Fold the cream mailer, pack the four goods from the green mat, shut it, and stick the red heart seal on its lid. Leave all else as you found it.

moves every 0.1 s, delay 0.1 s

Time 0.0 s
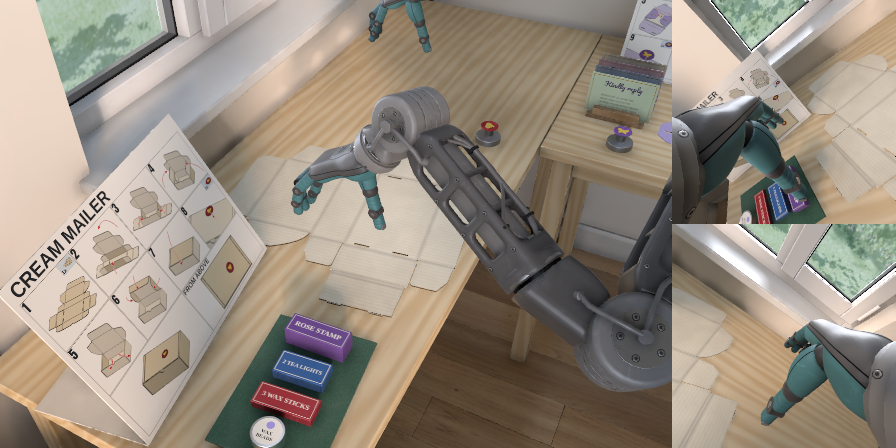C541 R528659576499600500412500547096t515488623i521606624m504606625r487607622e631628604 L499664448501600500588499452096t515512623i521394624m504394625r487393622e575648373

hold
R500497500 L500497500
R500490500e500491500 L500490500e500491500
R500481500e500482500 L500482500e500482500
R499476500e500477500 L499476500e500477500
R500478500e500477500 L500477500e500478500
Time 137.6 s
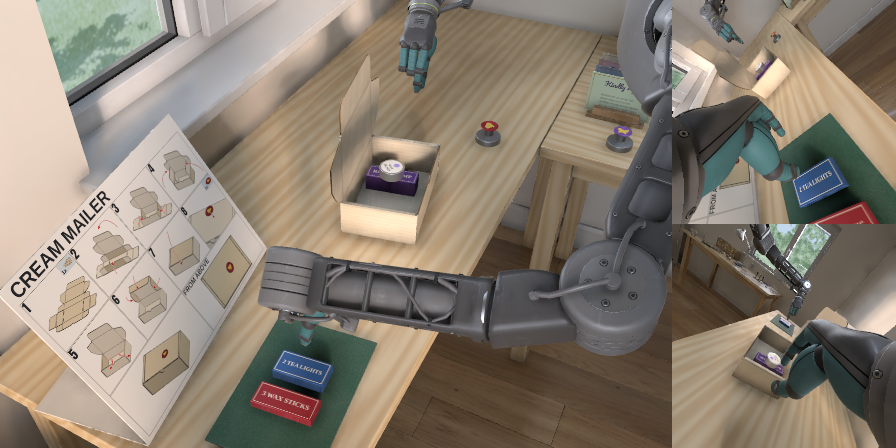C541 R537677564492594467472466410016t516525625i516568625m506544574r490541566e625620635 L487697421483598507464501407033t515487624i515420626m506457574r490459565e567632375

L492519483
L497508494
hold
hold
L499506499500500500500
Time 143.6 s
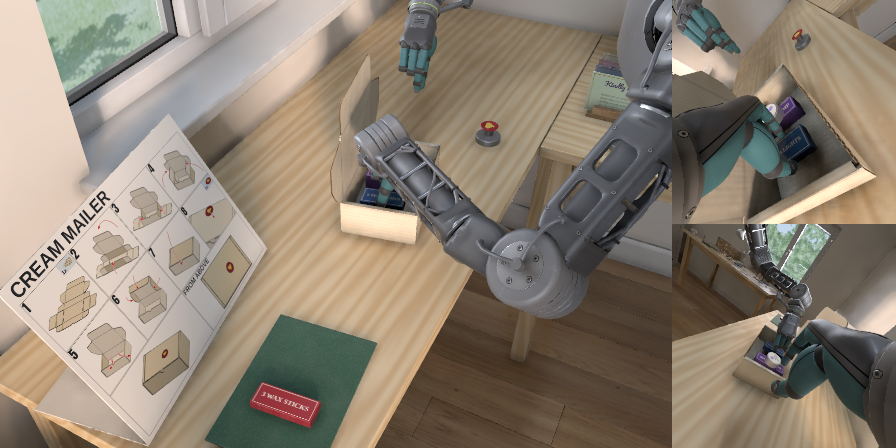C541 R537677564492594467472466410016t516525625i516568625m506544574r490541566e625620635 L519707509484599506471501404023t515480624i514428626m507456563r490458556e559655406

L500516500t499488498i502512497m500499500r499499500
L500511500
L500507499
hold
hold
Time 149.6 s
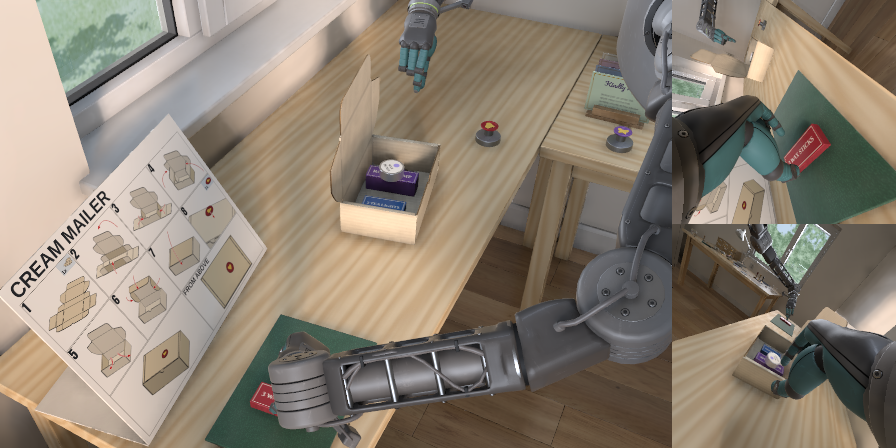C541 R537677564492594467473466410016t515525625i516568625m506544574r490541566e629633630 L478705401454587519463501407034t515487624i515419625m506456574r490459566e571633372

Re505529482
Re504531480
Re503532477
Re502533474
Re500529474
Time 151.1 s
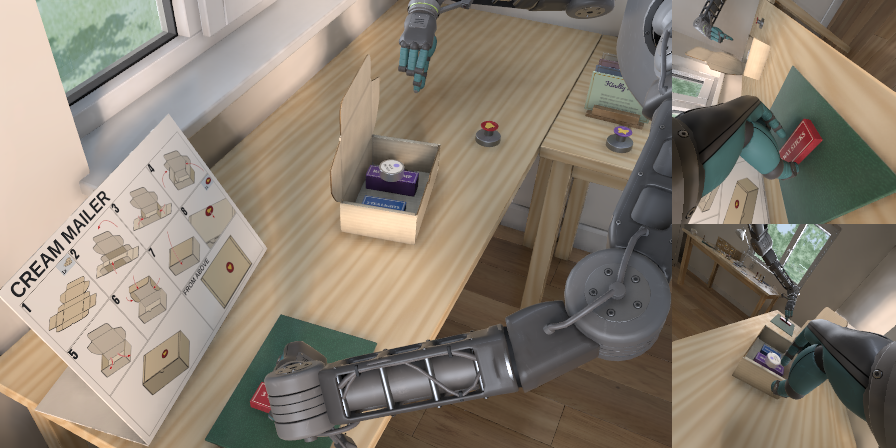C541 R537677564492594467472466410016t515525625i516568625m506544574r490541566e631653615 L477710400454587519463501407029t515483624i515423625m506456574r490460566e569635375

L500511499
L500507500
Lt501503500
Lt501504500
hold
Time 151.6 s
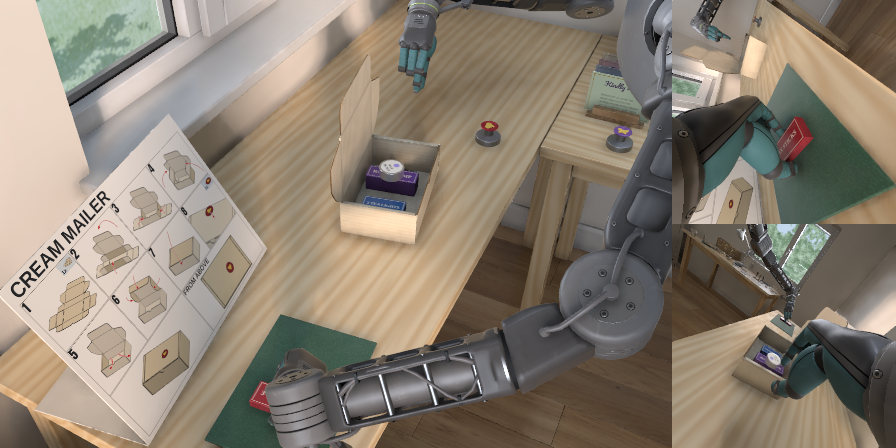C541 R537677564492594467472466410016t515525625i516568625m506544574r490541566e631653615 L477712400454587519463501407028t514482624i515423625m506456575r490460566e569637377

R499500501499501499500t500494500i500506500 Lt501497501i500504501
R494502504494508495500
R489504506489516490500 L500505501499500500500t501496500i500505500
R487505508487521486500 Lt502495500i501507500
R487505509487522486500 Lt502495500i501507500
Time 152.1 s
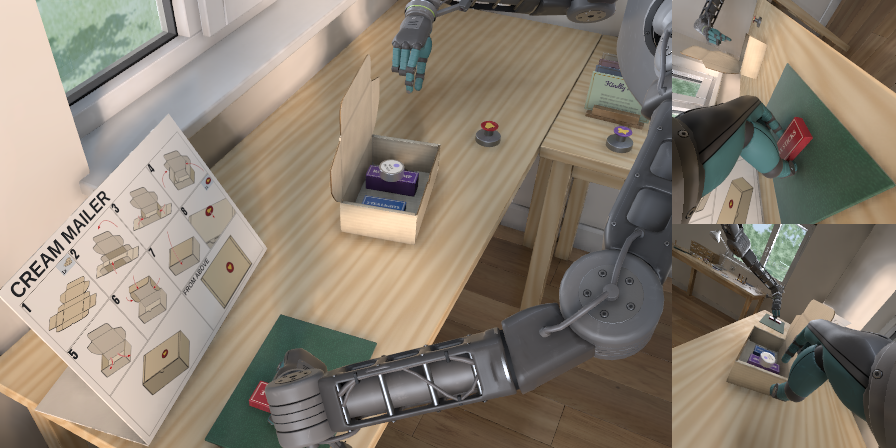C541 R533679565497590456451460422025t515519625i516574625m506544574r490541566e632655613 L477712400454586519462500407025t514480624i514425626m506456575r490460566e569637377

R487505509486521486500 L501505501
R487506508486521486500 Lt501495500i501507500
R487505508487521486500 Lt501494500i501508500
R488506508487522486500 L501504501t501499499i501506499
R488506508487522487500 L501498501t502495499i502508498m500500499r500500499
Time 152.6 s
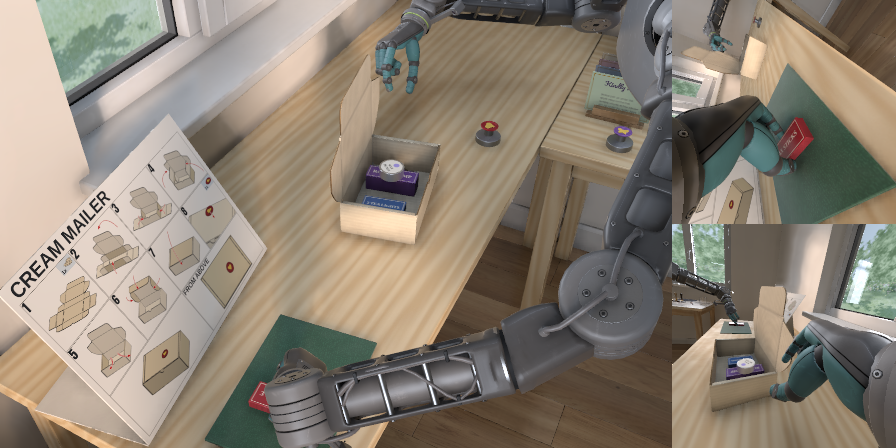C541 R527681568498579438420462454025t515519625i515574625m506544574r490541566e634658610 L477712400454586520462501407021t513478625i514427626m506456575r490460566e569637377

R487506508487522487500 L501488501t502490498i502512497m500500497r500500497
R488506507486521487500 L501471502t501487498i501511498
R488506506486521486500 L503460507t500491499i500507499m500500497r500500497
R488506506486521486500 L512467526t500493499i500506499m500500497r500500497
R488506507487521486500 L521481546i501507499m500500497e516483483
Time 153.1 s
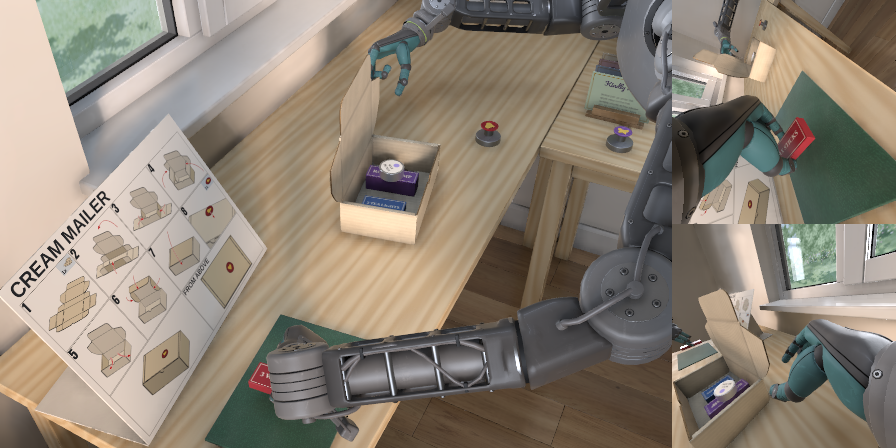C541 R519683572487561422402481501025t515519625i515574625m506544574r490541566e639661606 L479699405454587518463500407020t514477625i514429626m506456571r490460562e574631370

R489506507487522486500 L526491558501499500500t500492498i501508498m500500497r500500497e514487487
R489505506488520487500 L526494558t501491498i502509498m500500497e510490491
R493503503492513492500 L526495558501499500500t501490498i502510498m500500497r500499497
L526494558501499500500t501488498i502511498m500500497
L526494559501499500500t500492499i500507499r500499498
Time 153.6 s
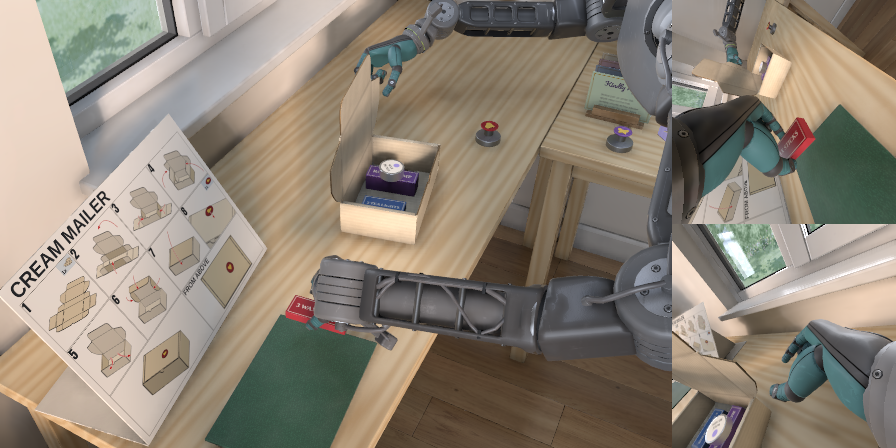C541 R515685574475551417404501529025t515519625i515574625m506544574r490541566e640661605 L492695435453587518465500406020t515477624i516429626m507456566r490459558e578626366

L527495558500499500500t500494499i500506499
L526495558500499500500m500500501r500500501
R499500500 L525495558501499500500
L524496558501499500500
L523497559500498500500
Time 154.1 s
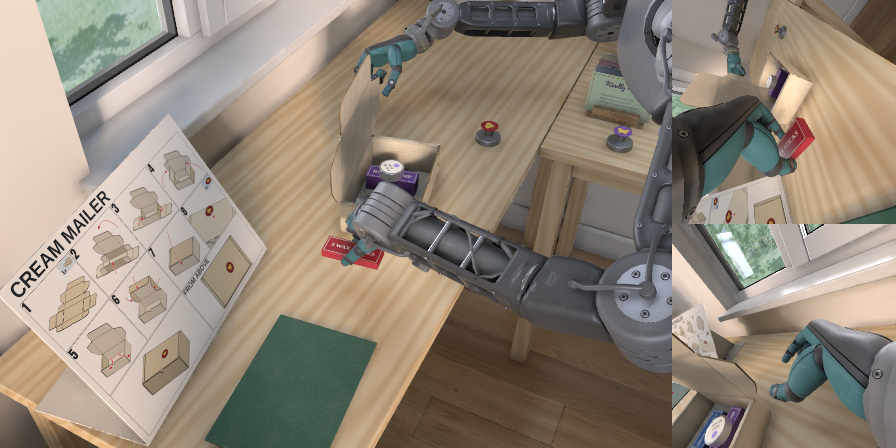C541 R514685574475551418404501529025t515519625i515574625m506544574r490541566e640661605 L505693465453587517466500406020t514478625i515429626m507456566r490458559e575633370

L521499560500498500500
L519500561501498500500
L518502560
L517502558500498500500
L515504552
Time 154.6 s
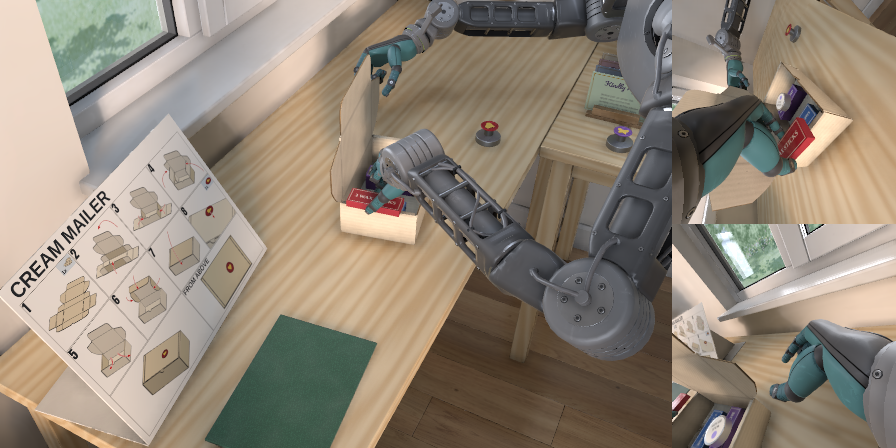C541 R514685574475551418404500529025t515519625i515574625m506544574r490541566e640661605 L514693494453587516469500405020t514478625i515429626m507456566r490458559e570646383

L513505544500498500500t501493499i501508499m500500501
L508504526i501507499
L503502509
Lt500493499
hold
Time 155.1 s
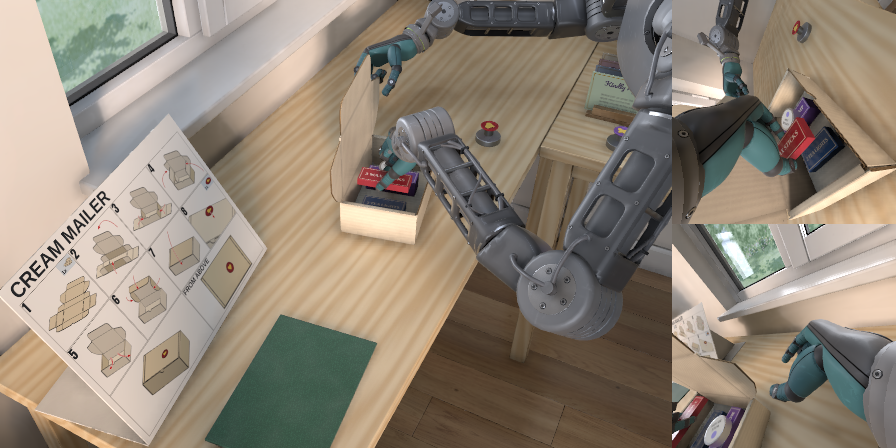C541 R514685574475551418404500529025t515519625i515574625m506544574r490541566e640661605 L518695509452587514471500404020t515478625i515429626m507456567r490458559e568656398

hold
hold
hold
R500499500
hold
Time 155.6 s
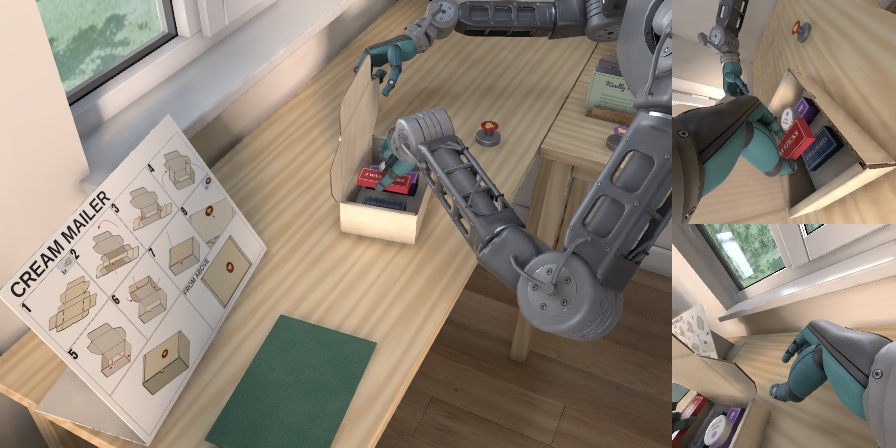C541 R514685574475551418404500529025t515519625i515574625m506544574r490541566e640661605 L518695509452587514471500404020t514478625i515429626m507456567r490458559e568656398

hold
hold
L501512501
L502524501501500500500
L502528501
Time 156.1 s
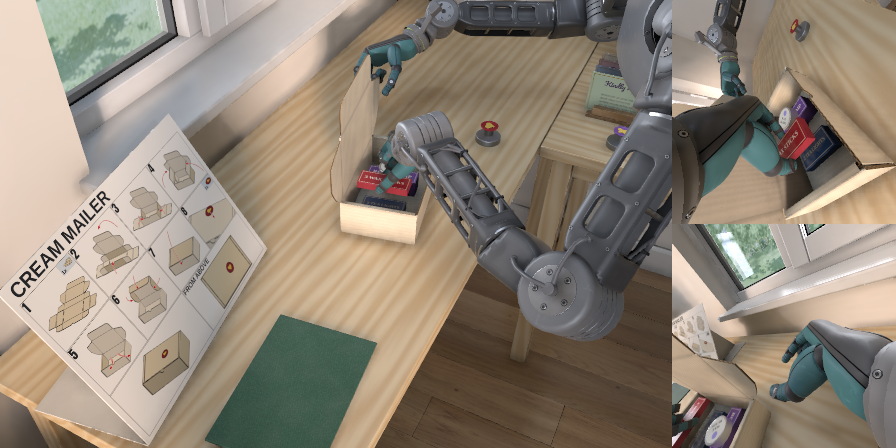C541 R514685574475551418404500529025t515519625i515574625m506544574r490541566e640661605 L519698509452587515471500404020t514478625i515429626m507456567r490458559e568657398

L501525500
L500519500
L500513500
L500509500
L500507500
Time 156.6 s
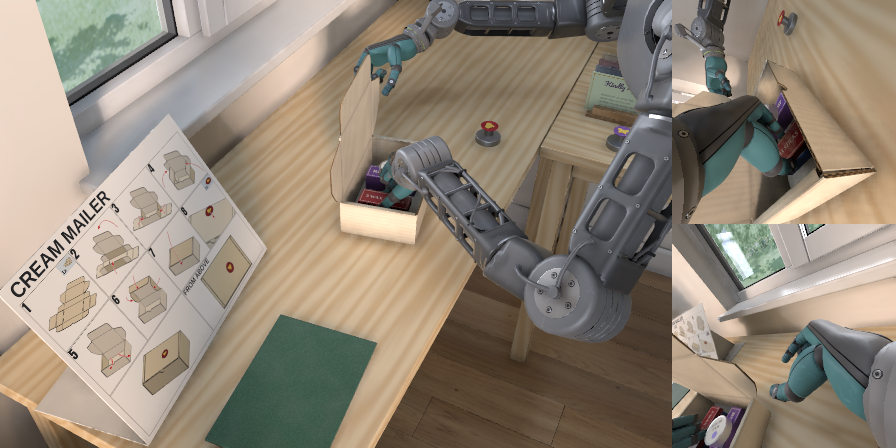C541 R514685574475551418404500529025t515519625i515574625m506544574r490541566e640661605 L519708509452587515471501404020t514477625i515429626m507456567r490458559e571659399

L500506500
Lt502492498i501509498m500500499
Lt502490498i501510498r500499499
Lt502489498i501511498m500499498r500499498
L500500500500500500500t503488498m500499498
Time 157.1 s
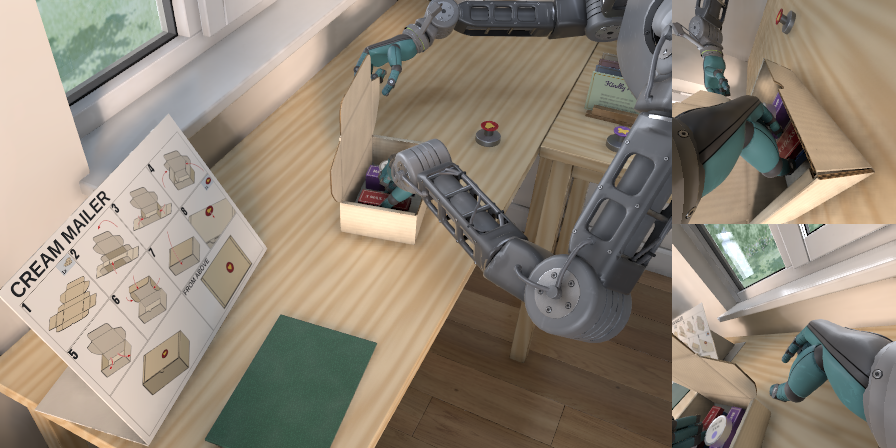C541 R514685574475551418404500529025t515519625i515574625m506544574r490541566e640661605 L519709510452586515471501404020t513477624i515430626m507456566r490458558e571659399

Li502511498m500499498r500499498
Lm500500498
hold
L500500500
hold
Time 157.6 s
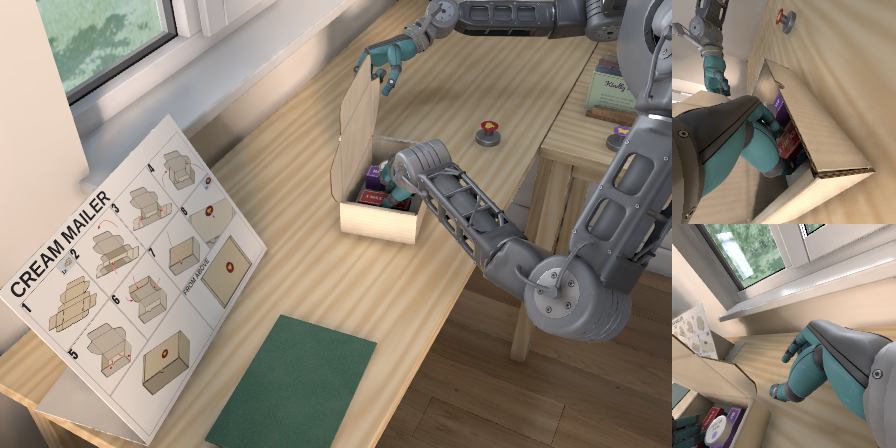C541 R514685574475551418404500529025t515519625i515574625m506544574r490541566e640661605 L519709510452586515471501404020t514477624i515429626m507455563r490457556e571659399

hold
hold
R499500500
R492501499 Lt501495499i500505499
R486501497 Lt500501500i500499500
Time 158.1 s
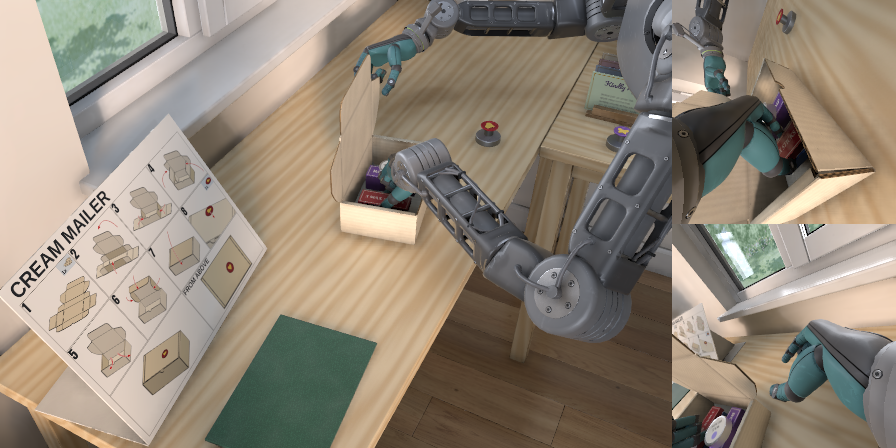C541 R513685574475551418404501529025t515519625i515574625m506544574r490541566e639661605 L519709510452586515471501404020t514477624i515429626m507455563r490457556e571659399

R484501494 Lt500502500i500498500
R486502492 Lt500504500i500496500
R490502491 L501503500t500511500i500489500m500501503r500501503
R494501491 L501505500t501512500m500501507r500501505
R496501491 L501506500t501507500m500502507r500501505
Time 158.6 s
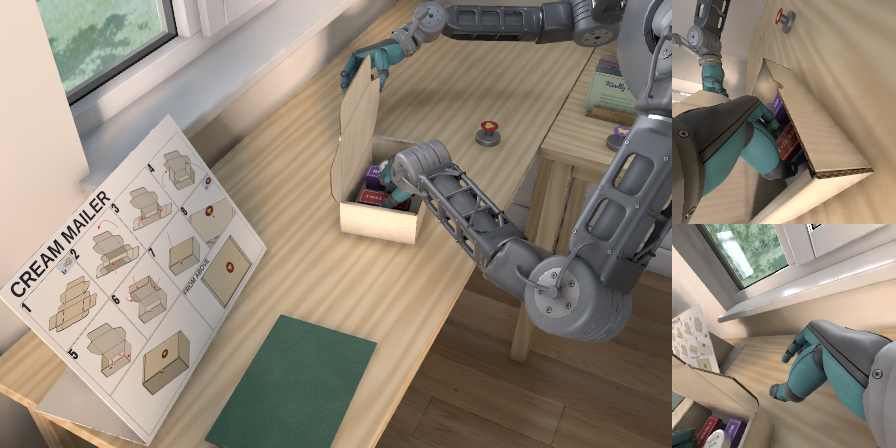C541 R507686570476551418404501529025t515519625i515574625m506544574r490541566e633663603 L519710509452586515471501404035t514487624i515419626m507456566r490458559e571659399

R497501490 L501506500i500498500m500500506r500501505
R496502490 L500508500m500500505r500501505
R496501490 L500510500i500501500r500502504
R497501491 L500511500t500499500
R497501492 L500513499t501498500i500500499
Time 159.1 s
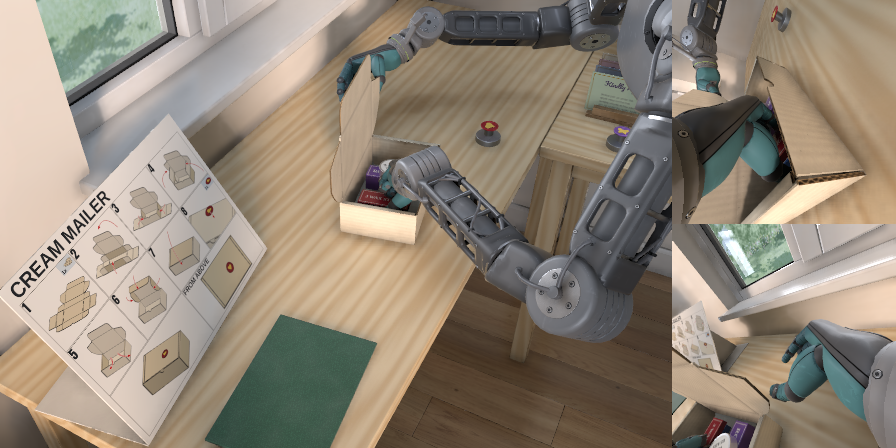C541 R505686565475551418404501529025t515519625i515574625m506544574r490541566e631664602 L519713510452586516471501404038t513490624i515418626m507457574r490460565e571660400

R498501495 L499513498t503491500i501505500m500500499
Lt504487500i502509500m500500497r500500497
L499512498t505490500i502508500
Lt505494500i502505500m500500497r500500497
Lt505497500i502502500m500500497r500500497
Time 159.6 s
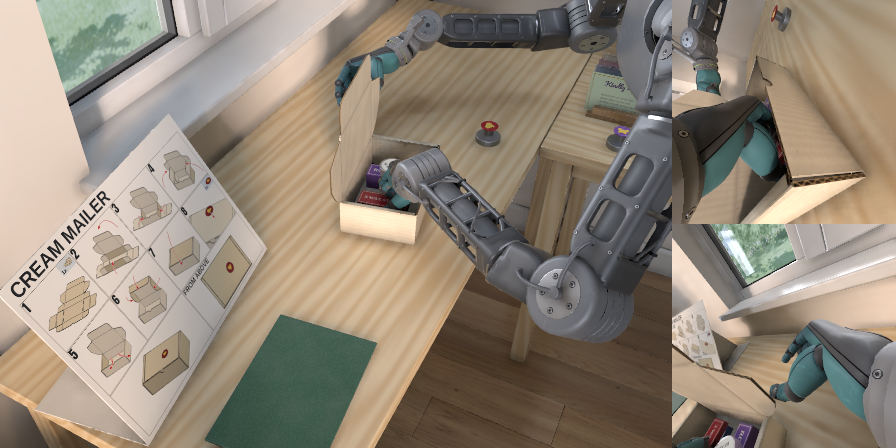C541 R505687563475551418404500529025t515519625i515574625m506544574r490541566e631665601 L519713510451586517471502404033t510486624i513421625m507457571r490460563e572660400

Lt505499500i502501500m500500497r500499498
R506500499 Lt505497501i502501501m500500499
R515500498500500501500 Lt506502501i502499501m500500501r500499501
R521500496500500503500 Lm500500502r500500502
R523499494501500505500 Li502498501m500500503r500500502
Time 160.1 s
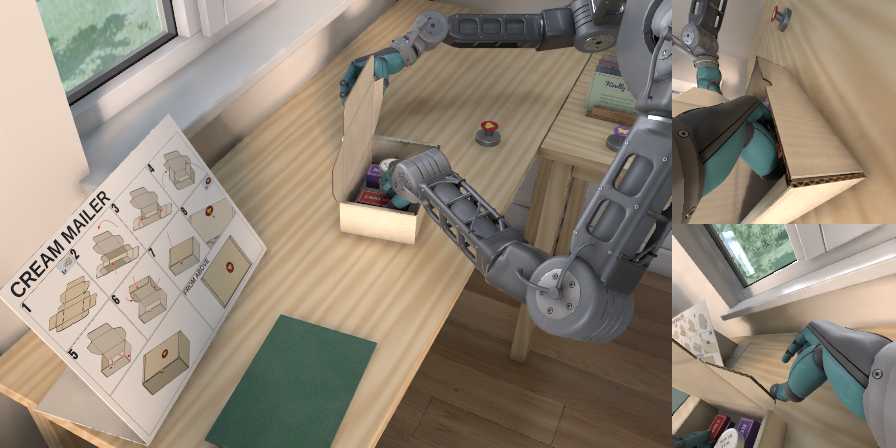C541 R508687563475551418404499529024t515520625i515574625m506544574r490541566e633665601 L519713510451586517471503404031t510485624i513421625m507457569r490459561e572660400

R522498490502500505500 Lr500501502
R519498486501500504500t500499500
R514498483 Lt505503501m500500501r500500502
R508496481499500498500t501496500 L500512497497500499500
R503494481498500496500t502495500 Lm500500501
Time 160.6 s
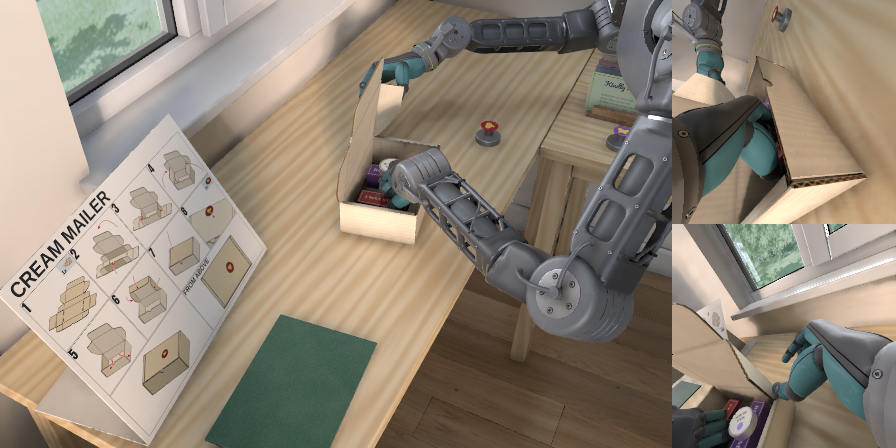C541 R517685556472551419405494529021t513523624i515574625m506544574r490541566e644665598 L519713510451586517471502404031t510485624i513421625m507457572r490459564e572660400

R498493480495500496500t503494500
R494495481493500497500t504494501 Lt505498500i502499500
R490498482490500496500
R487501485491500495500t504497501 Lt505503500i502497500m500500501
R485503487494500493500t504499501
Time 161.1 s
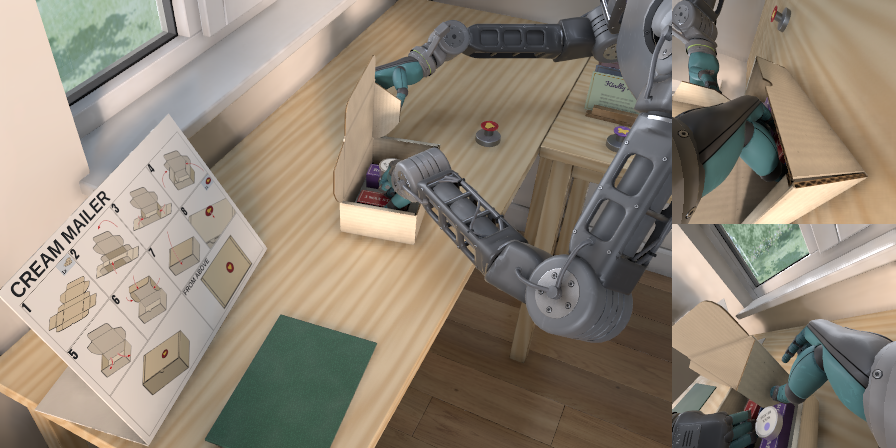C541 R514683547475542413404504529028t514517624i515574625m506544574r490541566e639668594 L519713510451586517471502404031t510485623i513421624m507457573r490459565e572660400

R483504490496500491500 Lt505503501
R481504493497501490500t503501500
R482504495497501491500t502503500
R483505497497500491500t501504500
R488505499498500493500t500505500
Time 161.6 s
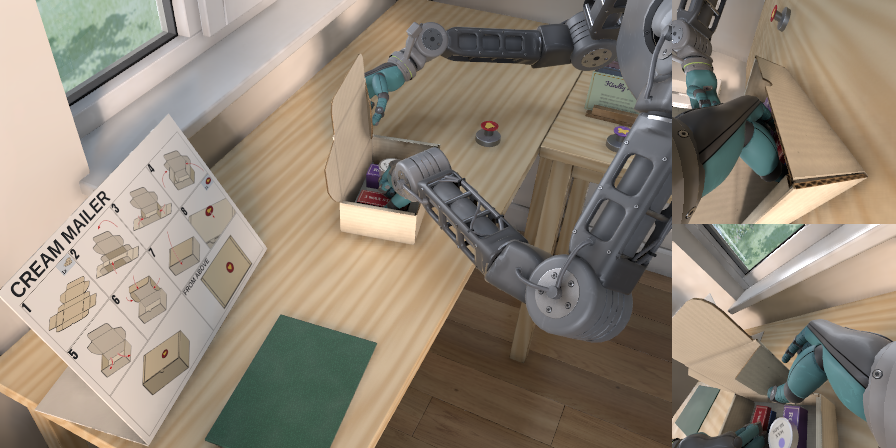C541 R505685544482540410406522528029t517515625i515574625m506544574r490541566e627670591 L519713510451586516471502404032t510485624i513421624m507457573r490459565e572660400

R494502500
R506499501502501504500t500505499
R518495502505500513500t499506499
R525494506506500517500
R523495512504500515500
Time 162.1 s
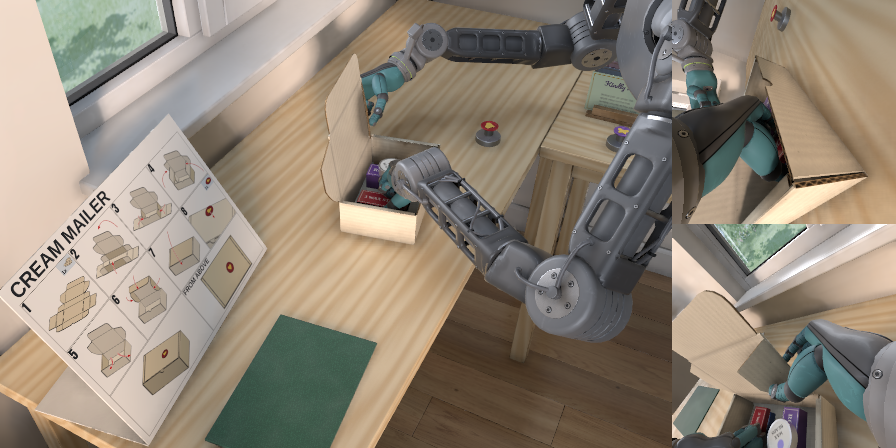C541 R508685544479542412405512529025t516519624i515574625m506544574r490541566e630670592 L519713510451586516471502404031t510485624i513421624m507457573r490459565e572660400

R519497523502500509500t499503500
R518499534t499502500
R514500533500500501500t499499500
R507500518t500497500
hold
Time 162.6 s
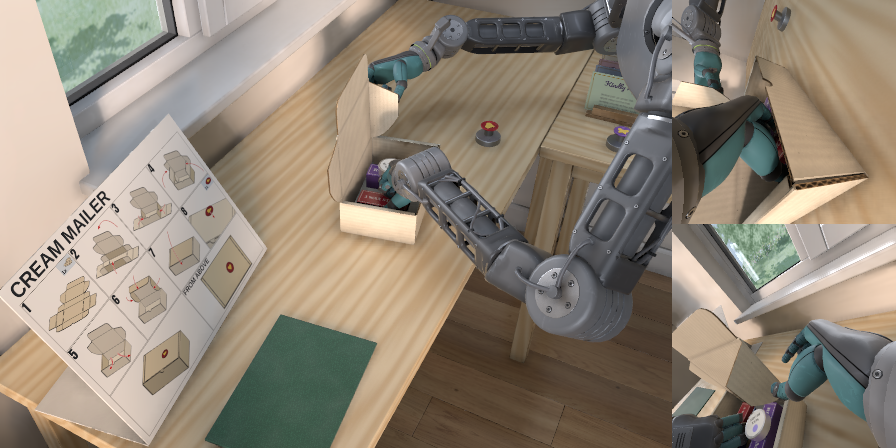C541 R516683558474541413404500529022t515522624i515574625m506544574r490541566e643665599 L519713510451586516471502404032t510486624i514421624m507457573r490459565e572660400

hold
hold
hold
R501501500
R502501499
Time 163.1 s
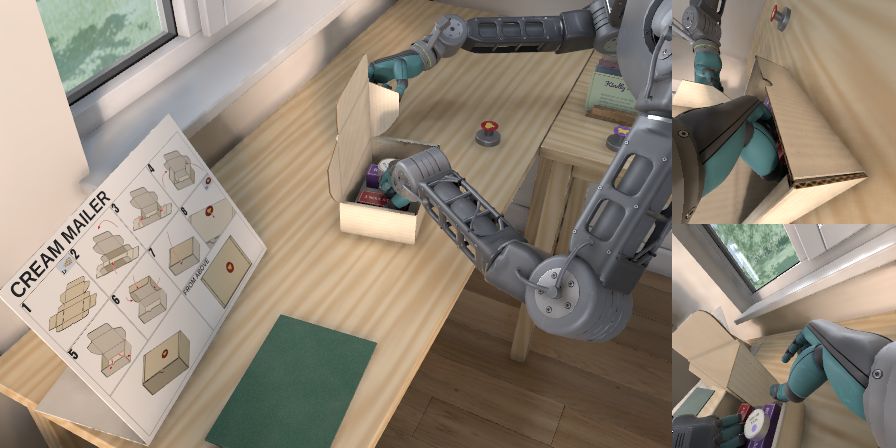C541 R516683558474541413404501529024t515520624i515574625m506544574r490541566e643665599 L519713510451586516471502404032t510485624i513421624m507457573r490459565e572660400

hold
hold
hold
R512500496506500498500t500505500i500496500 L501500497
R523500492512500496500 L501486497
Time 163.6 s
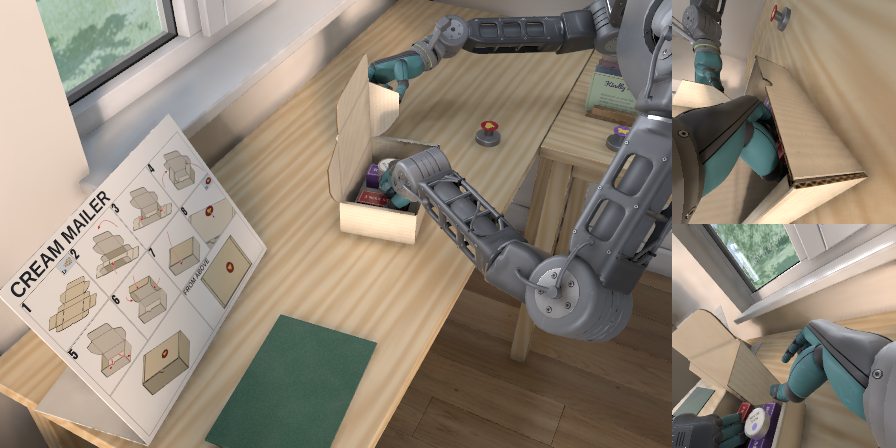C541 R518684557474544414404501529023t515520624i516574625m506544574r490541566e644664600 L519713510451586516471501404033t512486624i514419625m507457573r490459565e571660400

R529499490514500495500 L501468499
R527498490514499495500t500499500i499500500 L499454498501499499500t501501500i500499500m500500501r500500501
R524498489514499496500t500506499i500493499m500500499r500500499 L497452492503497495500t500501500
R522499487514500496500t500501500i500497500m500500501r500499500 L496458485505493490500
R520500483514500495500t500508499i501492499m500500499r500500499 L495474475507488484500
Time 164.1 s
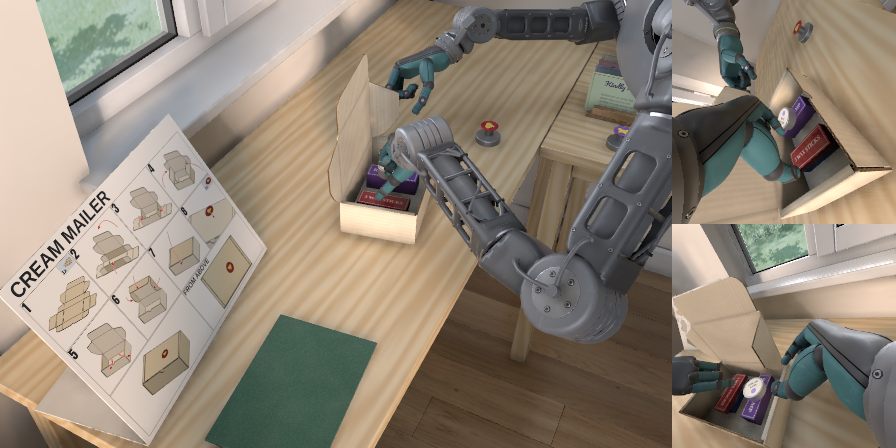C541 R532684552479566428404501529014t515527624i515567625m506543574r490540566e654661599 L518693507457589517476506403036t515488624i515418625m507457574r490459566e568655395

R516500481514499495500t500498501i500502501m500500501r500500501 L492488468509484480500
R510500478514499496500t500507499i500493499m500500499r500500499 L490496464511483478500
R506500475514499495500t500497501i499503501m500500501r500500501 L490497465512482478500
R502500471513498494500t500497500 L490497466512482478500e517490479
R499500469513497493500 L488498469511483478500
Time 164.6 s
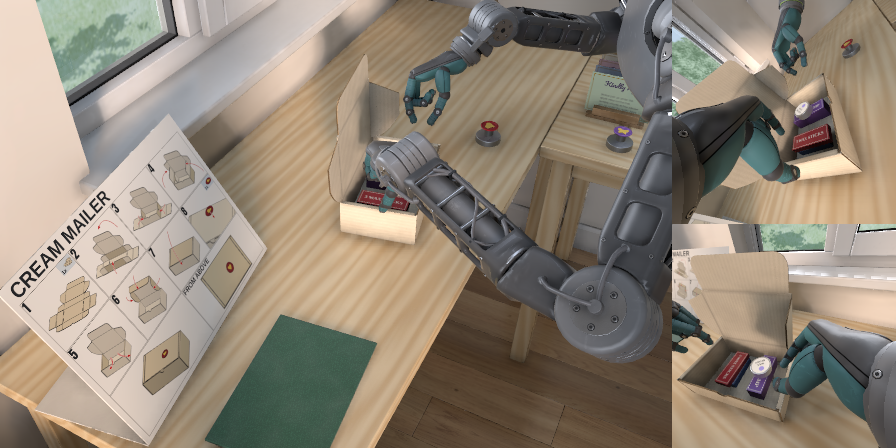C541 R538684542485582445404502528010t515529624i515565625m506543574r490540566e653665593 L516689491484596525509526404036t515488624i515418625m507457574r490459566e574649384

R498501469514499494500i500502500 L486499473511483477500
R498501468516501497500 L484498476511482477500
R499502467516501498500 L484499477511482478500
R498502467515501497500 L484500480511482478500
R497501468515500496500 L482501483512482478500
